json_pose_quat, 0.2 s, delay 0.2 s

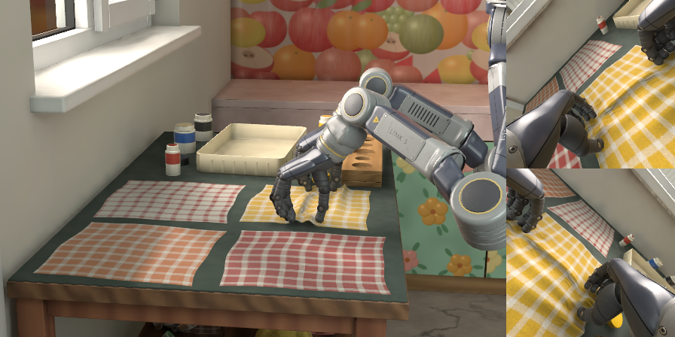R 482 -56 795, 1 0 -100, 100 5 1, 34, tips 15 10 124, 21 59 126, 4 59 125, -12 58 122, -27 63 110. L 498 134 795, 2 0 -100, -98 21 -2, 40, tips 14 -10 124, 22 -64 126, 4 -66 125, -12 -54 122, -28 -67 110. Base. Camera 400 1604 1278, 12 -96 -26, -99 -13 0
{"right": {"position": [0.482, -0.056, 0.795], "rotation": [0.005, 0.691, 0.723, 0.006], "gripper": 0.034, "thumb": [0.015, 0.010, 0.124], "index": [0.021, 0.059, 0.126], "middle": [0.004, 0.059, 0.125], "ring": [-0.012, 0.058, 0.122], "little": [-0.027, 0.063, 0.110]}, "left": {"position": [0.498, 0.134, 0.795], "rotation": [0.006, -0.630, 0.777, -0.007], "gripper": 0.040, "thumb": [0.014, -0.010, 0.124], "index": [0.022, -0.064, 0.126], "middle": [0.004, -0.066, 0.125], "ring": [-0.012, -0.054, 0.122], "little": [-0.028, -0.067, 0.110]}, "base": [0.000, 0.000, 0.000]}

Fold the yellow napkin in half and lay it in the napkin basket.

{"right": {"position": [0.482, -0.057, 0.791], "rotation": [0.006, 0.690, 0.723, 0.005], "gripper": 0.027, "thumb": [0.015, 0.011, 0.124], "index": [0.021, 0.055, 0.125], "middle": [0.004, 0.051, 0.125], "ring": [-0.012, 0.050, 0.122], "little": [-0.028, 0.054, 0.110]}, "left": {"position": [0.497, 0.135, 0.792], "rotation": [0.004, -0.630, 0.776, -0.005], "gripper": 0.024, "thumb": [0.016, -0.024, 0.123], "index": [0.021, -0.057, 0.124], "middle": [0.004, -0.064, 0.124], "ring": [-0.012, -0.059, 0.121], "little": [-0.027, -0.060, 0.110]}}
